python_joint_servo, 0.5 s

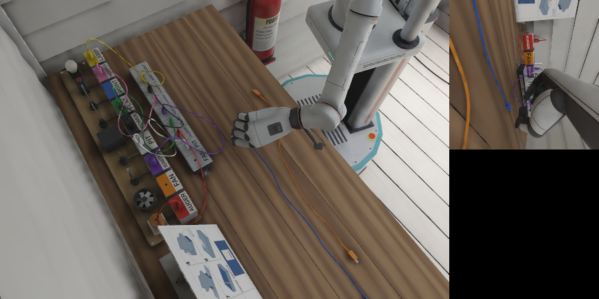R joints -51 39 111 111 -70 -72, 574 256 53, 30 -70 -65, 95 30 11, 8, tips 24 46 154, 25 89 157, 8 62 105, -14 57 94, -30 55 84. Torso joints 582. Base. Camera 834 835 1119, -15 -44 -89, -94 34 0
arm.servo_j([-0.882, 0.682, 1.938, 1.944, -1.228, -1.256])
arm.gripper.move(0.008)
arm.move_thumb(0.024, 0.046, 0.154)
arm.move_index(0.025, 0.089, 0.157)
arm.move_middle(0.008, 0.062, 0.105)
arm.move_ring(-0.014, 0.057, 0.094)
arm.move_little(-0.030, 0.055, 0.084)
torso.move(0.582)
base.move(0.000, 0.000, 0.000)

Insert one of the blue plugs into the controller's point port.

arm.servo_j([-0.887, 0.695, 1.935, 1.943, -1.222, -1.250])
arm.gripper.move(0.009)
arm.move_thumb(0.024, 0.045, 0.154)
arm.move_index(0.025, 0.088, 0.156)
arm.move_middle(0.008, 0.062, 0.106)
arm.move_little(-0.030, 0.055, 0.085)
